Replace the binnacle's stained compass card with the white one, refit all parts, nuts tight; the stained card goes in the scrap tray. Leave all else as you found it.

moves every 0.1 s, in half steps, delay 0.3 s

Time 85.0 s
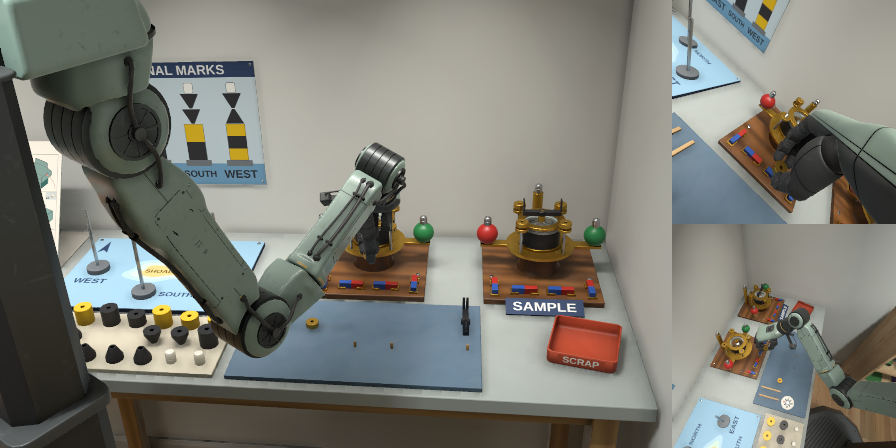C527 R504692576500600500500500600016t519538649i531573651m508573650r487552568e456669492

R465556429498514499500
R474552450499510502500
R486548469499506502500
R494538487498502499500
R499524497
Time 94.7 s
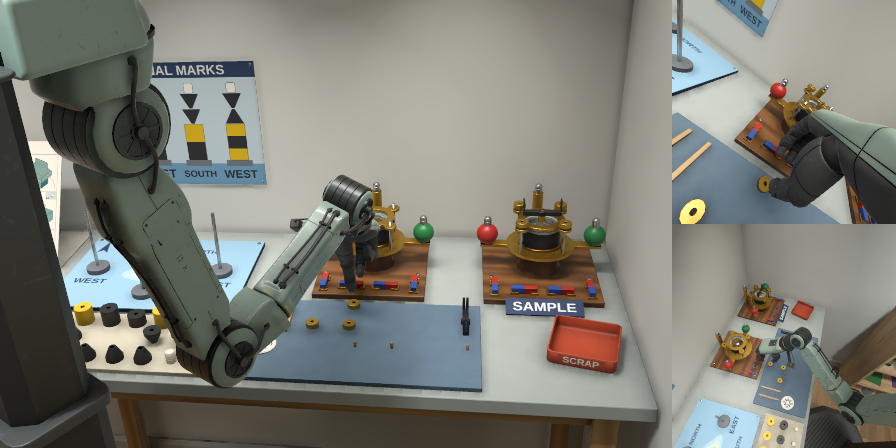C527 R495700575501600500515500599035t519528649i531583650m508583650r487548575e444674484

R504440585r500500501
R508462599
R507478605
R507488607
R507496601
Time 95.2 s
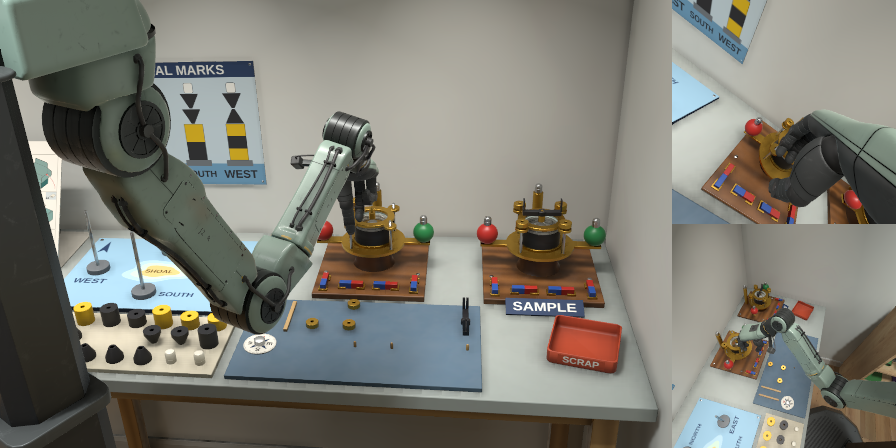C527 R497678599500600500515500599036t519528649i531583650m508583650r487548579e457662509

R507504590
R503520555
R502534518
R503538499
R501530496
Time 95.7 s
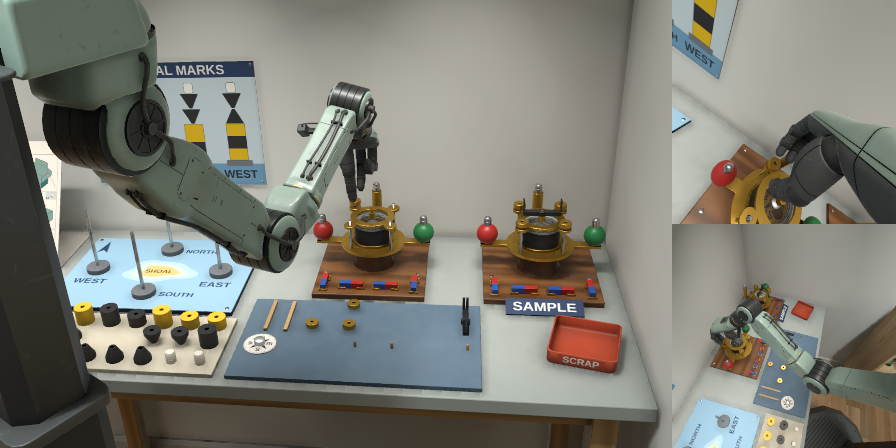C527 R499676624500600499515501599036t519529649i531583650m508583650r487548580e460650524

R501516498
hold
hold
hold
Rt500503500i499498500m500498500
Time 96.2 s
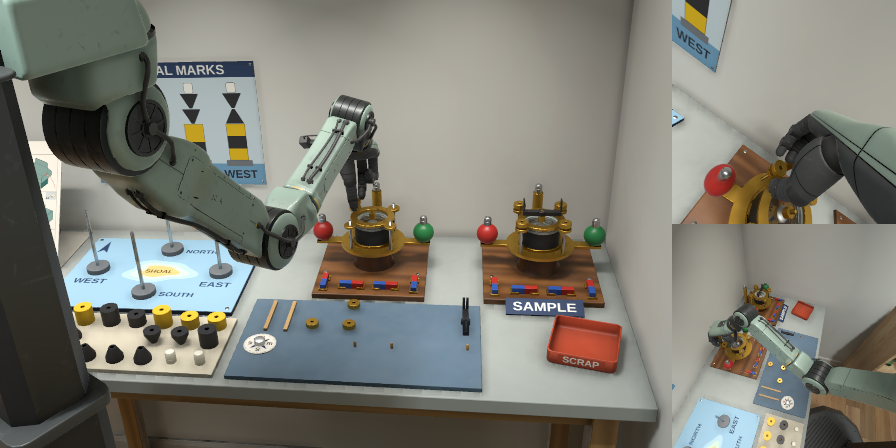C527 R499684627500600500515500599036t519529649i531583650m508583650r487548580e460650524

R500500500t500506500i499495500m500494500
Ri500495500
Rt500505500i500495500m500494500
Rt500505500i500495500m500494500
Rt500505500i500495500m500494500
Rt500500499i500494500m500494500
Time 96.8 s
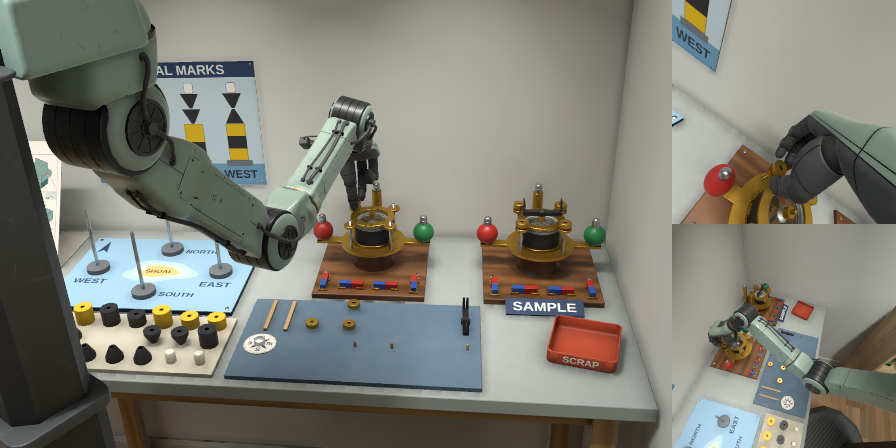C527 R499684627500600500515500599026t519533649i530579650m508579650r487548580e460650524

Rt500503499i500499499m500498499
Rt501507498i499498499m500498498r500500499
Rt501512498i499497499m500497498r500500496
R500500500500496500500t501512497i499496499m500495498
R500498500500470500500i499495498r500500496
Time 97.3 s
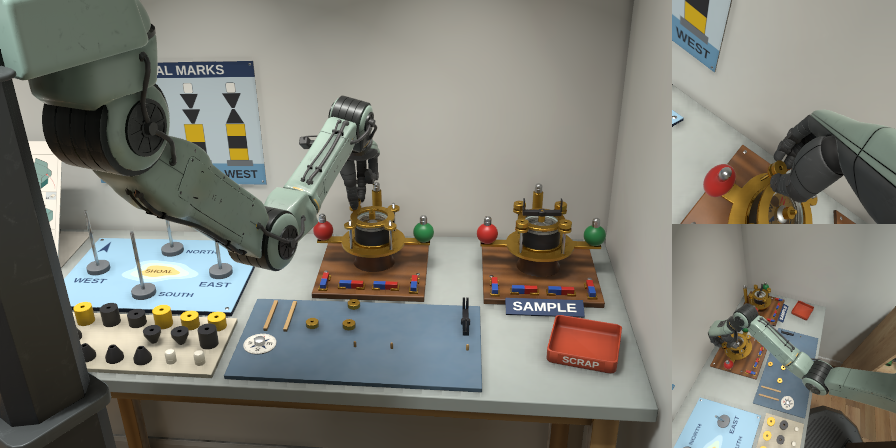C527 R499684627500600500515500599019t519535649i531573650m508572651r487548580e460650524

R500498500500444500500r500500497
R502496501499446502500r500500497
R500490500499472502500r500501497
R500482500
R498474499r500501497
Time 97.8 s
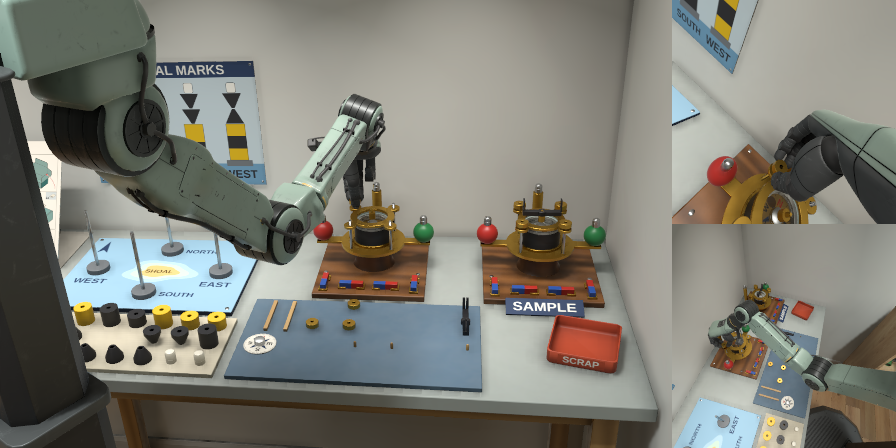C527 R499684627501600500493500600017t519538649i530574650m508573650r487549574e463647525

R496470492
R491472479500504500500r500501497
R483480459500508500500
R475494437500512500500
R468508422500514500500r500501499
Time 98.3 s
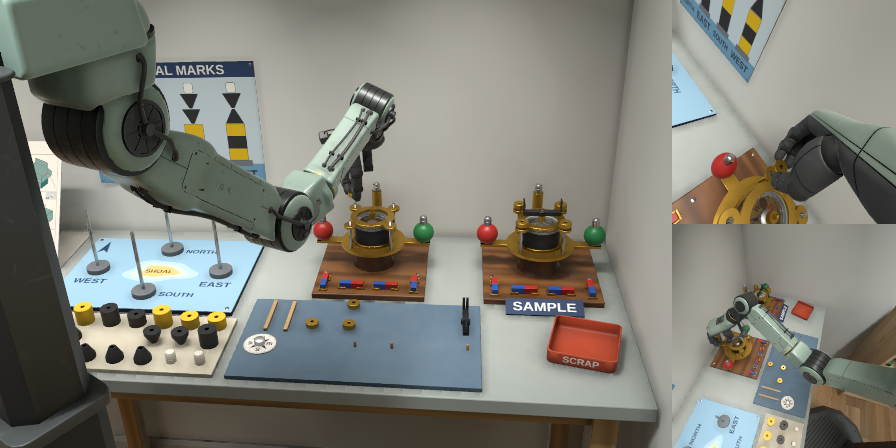C527 R498677626500600500481500598017t519538649i530574650m508573650r487550570e465645526

R465522412499516502500
R464536409497518501500
R465552412497518501500
R465562416497516501500
R469572422497514501500
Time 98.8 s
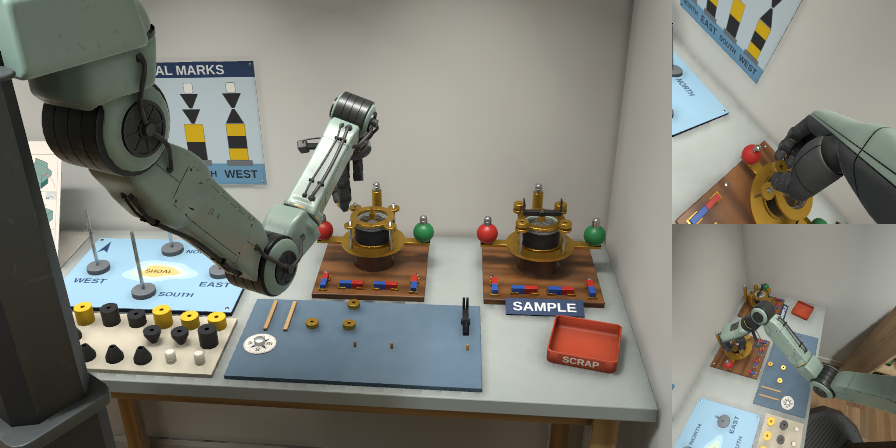C527 R491678608500600501492499600017t519538649i530574650m508573650r487551568e458659513

R470576427499512502500
R471576429500512500500
R472574432498514499500
R477570447498510499500
R487560467498506499500
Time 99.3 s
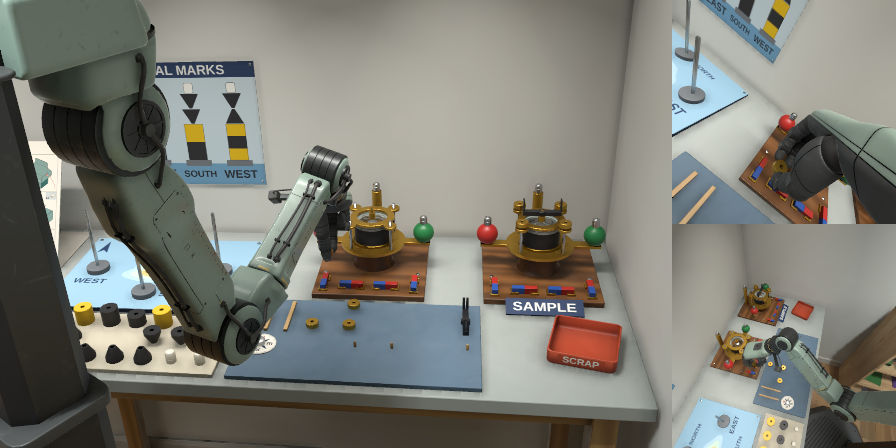C527 R482695586500600501507499600017t519538649i530574650m508573650r487551567e443673489

R495544485
R499528497
R500514500
hold
hold
